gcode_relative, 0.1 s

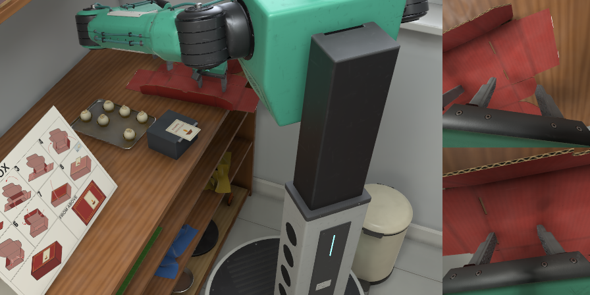R 561 61 835, 17 -13 -98, 60 80 0, 75. L 683 200 896, 8 -2 -100, 93 35 7, 72. Base. Camera -883 567 1999, 68 -25 -69, -35 -94 -1

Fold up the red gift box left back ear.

T1 G91 G1 X0.1 Y-0.3 Z0.0 A0.0 B0.0 C0.0 S75.0
T2 G91 G1 X9.6 Y-3.8 Z-4.5 A-0.1 B0.9 C5.0 S72.5
